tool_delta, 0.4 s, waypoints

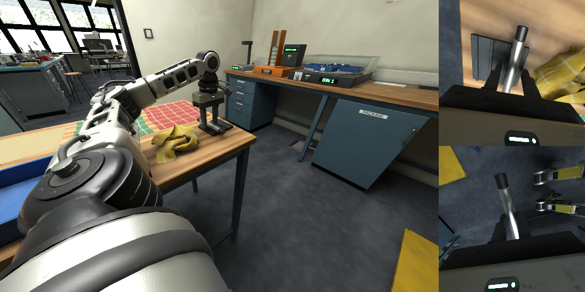R 358 167 25, 0 100 0, -82 0 -58, 21. L -38 249 528, 0 100 0, -75 0 -67, 42. Base. Head 54 34. Camera 1133, 0 56 83, 100 0 0

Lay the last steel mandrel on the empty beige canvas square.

R500499498500500501490 L500500504500500501500 B500500500
